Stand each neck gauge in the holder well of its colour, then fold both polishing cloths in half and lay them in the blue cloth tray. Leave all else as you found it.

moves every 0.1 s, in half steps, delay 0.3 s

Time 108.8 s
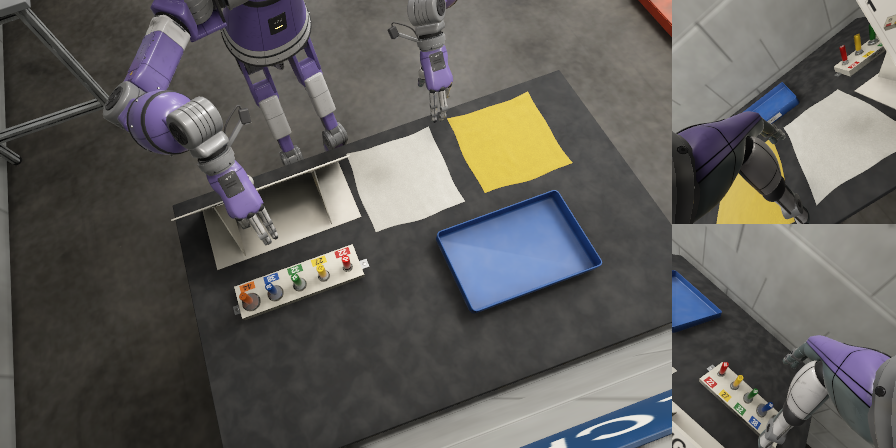C567 R443692337500600500548500412096t515488623i523602625m506606625r490540566e374677394 L539732431500600500470500595096t515512623i524396625m506394626r490460566e557688526

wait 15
R500500503t500503501i500502500 L500502500t500497501i500501500
R506502515t500511502i500497500m500494500 L500514500t500490502i500506501m500506500
R515506534500502500500t500516501i500490500m500489500 L498532499t500485501i500511500m500512500
R524510561500504500500t500513501i500489500m500488500 L498558499t500487500m500511500
R531512581500504500500t500510500i500490500m500488500 L500576497497500500500t500491499i500505498m500511499
R538514596500504500500t500511500i500490500m500488500 L498584499t500490500i500506499m500512500
R543514602500504500500t500511500i500489500m500488500 L498584499t500493500i500511500m500512500
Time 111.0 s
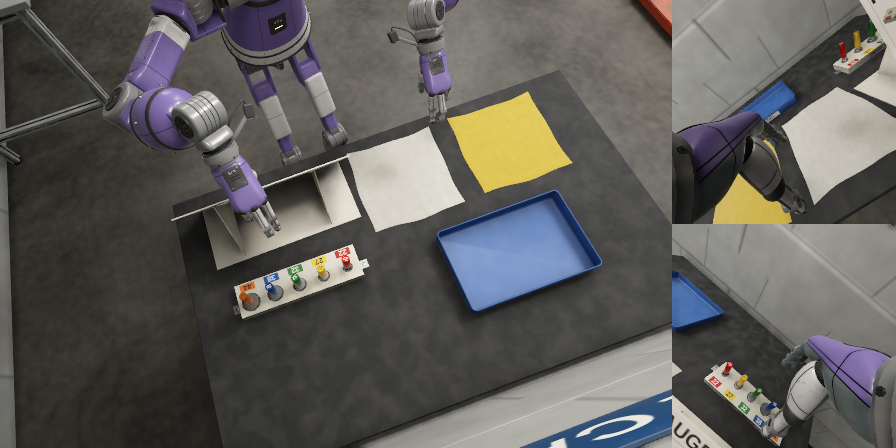C567 R445693342500600500547500412081t515501625i523594626m506598625r490540566e374678394 L539737431501600500470500596080t515499625i524406627m506403626r490460566e557689526

R546520605500504500500t500503500i500491500m500490500 L498568499t500494500i500512500m500511500
R544526601502506501500t500502500i500496500m500495500 L500546500t500496500i500505500m500505500
R545534599503506500500m500499500 L500522500i500503500m500503500
R549540594501506498500t501511499i500495499m500496499r500500498e546512492 L500508500t500498500i500502500
R551550591500504500500t500502500i501499500m500499500r500500501e547494490 Lt501490499i500507500m500506499r500499498
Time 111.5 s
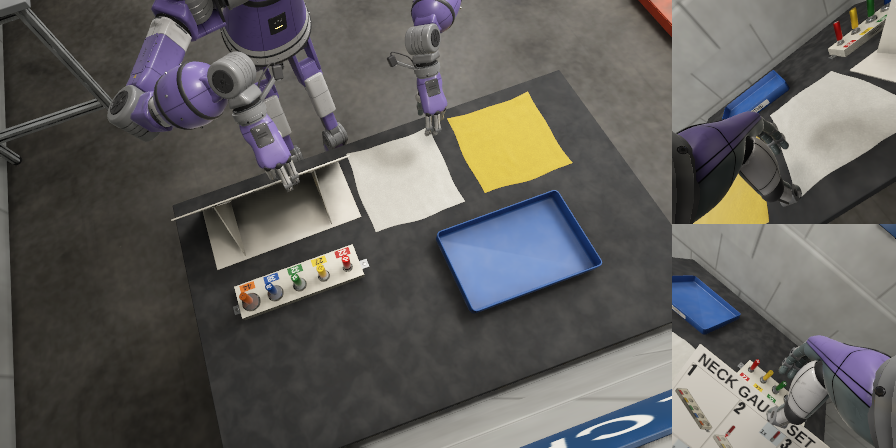C567 R455697366500600499543499410052t515513625i523579626m506580626r490540566e375680394 L539756431500600499470501595053t515488624i524420625m506420625r490460566e555696526

R552556584500504500500r500500501e550478490 Lt500498500i500501500m500501500r500499500
R551564576502504501500i500502500r500500501e556484492 Lt500501500m500499500r500500501
R552570571500506500500e565492494
R552578567500506500500e572498497
R552580561501504498500e570504500
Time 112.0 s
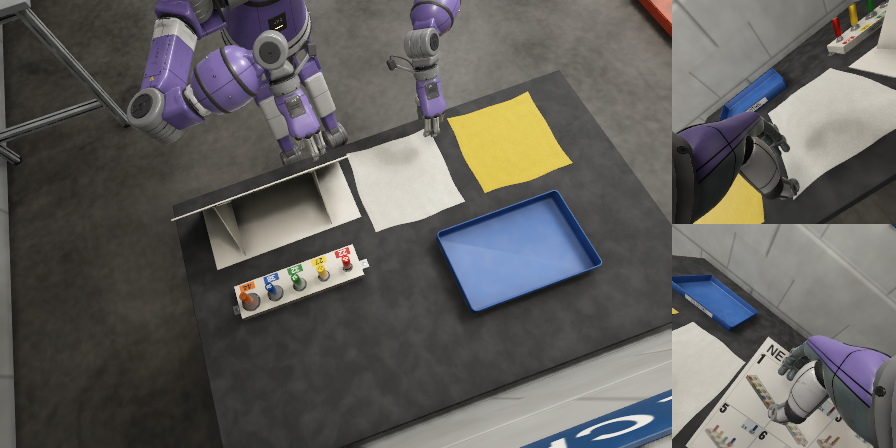C567 R468709390500600499539499408047t515516625i524577626m506578625r490540566e386681392 L538758431500600499470501595043t515481624i524424625m506424625r490459565e555697526

R550580557501504498500e574504505
R550584557500506500500e584504511
R546588555500506500500e581514516
R541590548500504500500e573520520
R529594534500504500500e556526519
